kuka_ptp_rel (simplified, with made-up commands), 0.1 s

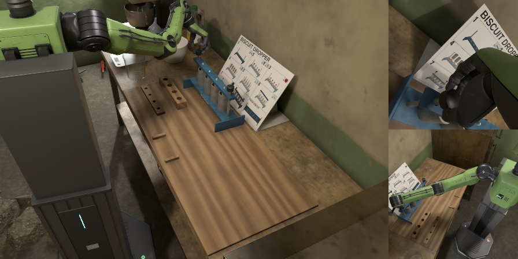R joints 39 46 57 -103 54, 449 -622 226, -28 12 -95, -3 -99 -11, 25, tips 14 27 124, 24 67 125, 6 66 124, -10 40 59. Torso joints 887. Base. Camera -906 -228 969, 72 -20 -66, -26 -96 0

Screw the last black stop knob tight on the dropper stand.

PTP_REL {A1 1.92, A2 -0.24, A3 -2.84, A4 -2.12, A5 11.66}
GRIP(9.6)
